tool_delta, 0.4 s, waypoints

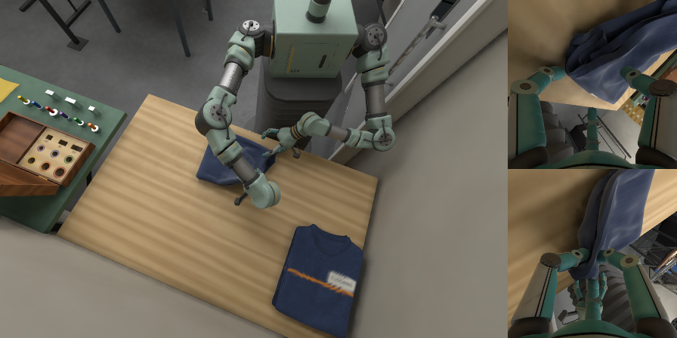R 13 902 275, -22 84 50, -23 -54 81, 7, tips 0 -14 145, 8 7 144, -8 6 144. L 109 972 441, -64 76 -10, -35 -41 -84, 91, tips 0 54 147, 47 -27 147, -46 -27 147. Base. Camera 1822, 4 94 33, 100 -4 0

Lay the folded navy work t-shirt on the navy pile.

R500501500500500500493t500509496i492494495m508494495 L497507512502502502477t500488500i489507500m511507500 B500500500
